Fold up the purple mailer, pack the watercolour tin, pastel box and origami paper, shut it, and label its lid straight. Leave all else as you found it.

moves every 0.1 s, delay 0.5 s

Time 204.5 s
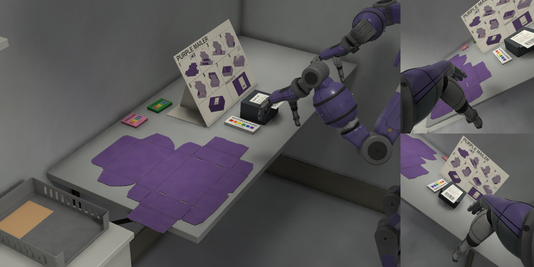C533 R617771767500600500412500547096t515488623i521606624m504606625r487607622e679730819 L563766683500600500588500453096t515512623i521394624m504394625r487393622e630767641

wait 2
B500502500
B501505500
B501508499
B501510499
B501513499
B502515499
B502517498
B502519498
B502521498
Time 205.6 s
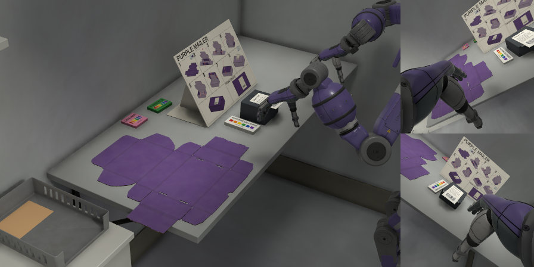C533 R616771764500600500412500547096t515488623i521606624m504606625r487607622e678730817 L562766681500600500588500453096t515512623i521394624m504394625r487393622e628767639

B502523498
B503526498
B503528498
B503529498
B503531498
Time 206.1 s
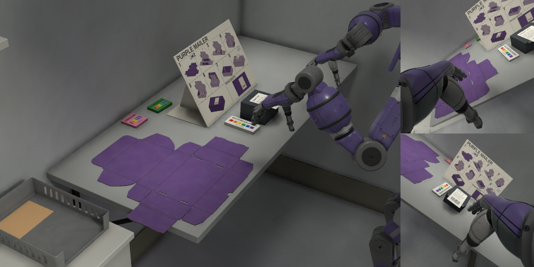C533 R610771756500600500412500548096t515488623i521606624m504606625r487607622e673730809 L556766673500600500588500452096t515512623i521394624m504394625r487393622e623767631

B504533497
B504534497
B504536497
B504537497
B504538497
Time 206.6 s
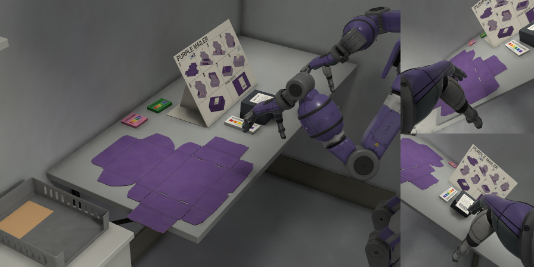C533 R603771746500600500412500548096t515488623i521606624m504606625r487607622e666730797 L548766663500600500588500452096t515512623i521394624m504394625r487393622e614767620

B505539497
B505540497
B505540496
B504540496
B504540497
